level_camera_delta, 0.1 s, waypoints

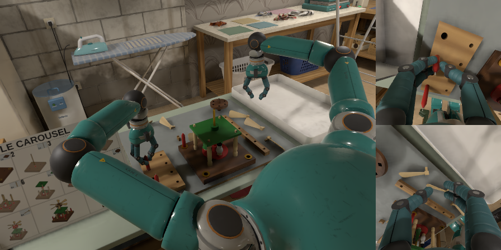R 264 528 1001, 6 100 -3, 94 -6 -33, 21, tips 0 -19 145, 12 18 147, -12 19 146. L -195 589 688, -1 100 1, 76 0 65, 3, tips 0 10 146, 12 -10 147, -12 -11 147. Base. Camera 671, -4 55 83, 100 8 0

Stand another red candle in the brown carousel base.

R500500499500500500501t500500500i500501499m500500500 L505463500500500499497t500492497i500504499m500507498 B500500500
